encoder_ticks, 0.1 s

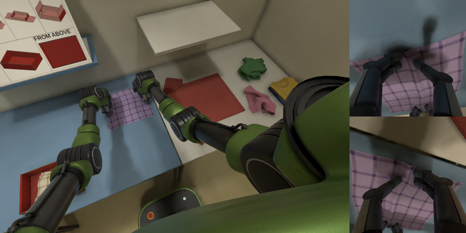R joints -9 36 48 10 -45 163, 729 -104 17, 0 0 -100, -93 -36 0, 23, tips 0 -21 145, 12 19 146, -12 20 146. L joints -9 38 44 12 -44 161, 737 102 17, 0 0 -100, 93 -38 0, 22, tips 0 21 145, 12 -19 146, -12 -19 146. Torso joints 653. Base. Camera 95 -27 842, 46 -21 -86, -41 -91 0
1944,2457,2597,2167,1536,3904,23,0,-21,145,12,19,146,-12,20,146,1947,2482,2553,2190,1550,3878,22,0,21,145,12,-19,146,-12,-19,146,653,0,0,2048

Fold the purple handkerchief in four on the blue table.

1945,2456,2592,2169,1541,3903,16,0,-17,145,12,15,146,-12,15,146,1948,2482,2547,2191,1554,3876,15,0,17,145,12,-15,146,-12,-15,146,652,0,0,2048
